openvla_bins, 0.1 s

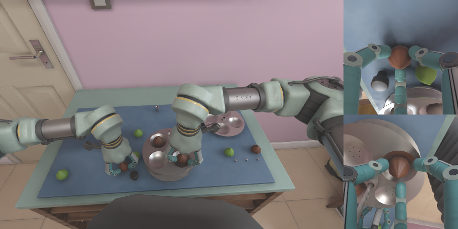R 37 134 540, -3 67 75, -19 73 -66, 40, tips 0 -28 146, 25 14 146, -24 14 147. L -177 184 607, 0 69 72, -44 -65 62, 30, tips 0 22 146, 21 -12 146, -21 -12 147. Base. Camera 598, 0 -69 -72

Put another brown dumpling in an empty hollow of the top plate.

143 128 126 128 129 129 82 128 128 128 128 128 128 128 128 128 128 128 128 128 128 128 28 128 128 128 128 128 128 128 128 128 128 128 128
